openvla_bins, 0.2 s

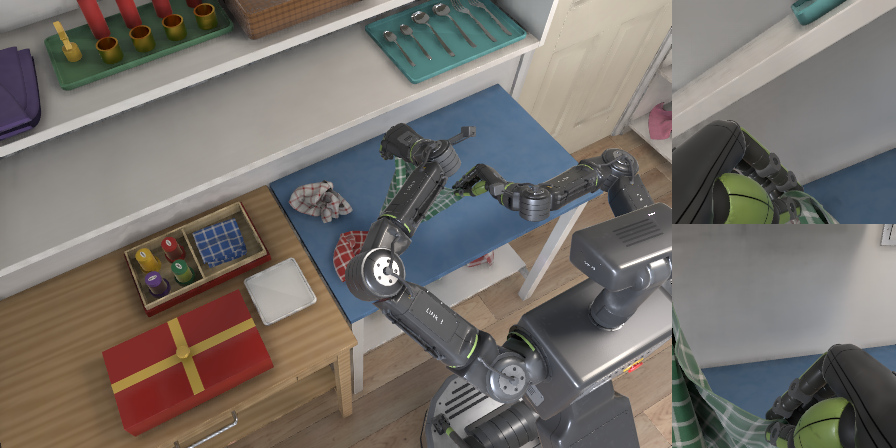R 314 -90 1418, -63 28 73, -1 -93 36, 0, tips 15 39 125, 21 51 126, 4 47 126, -13 47 122, -27 49 110. L 155 -179 1344, -6 23 97, 59 79 -15, 0, tips 14 -40 125, 23 -51 126, 4 -51 126, -13 -47 121, -27 -49 109. Base. Camera 2206, -4 -54 -84

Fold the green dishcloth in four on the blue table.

129 125 125 134 144 120 0 128 128 128 128 128 128 128 128 128 128 128 128 128 128 128 122 129 135 137 136 149 0 128 128 128 128 128 128 128 128 128 128 128 128 128 128 128 128 128 128
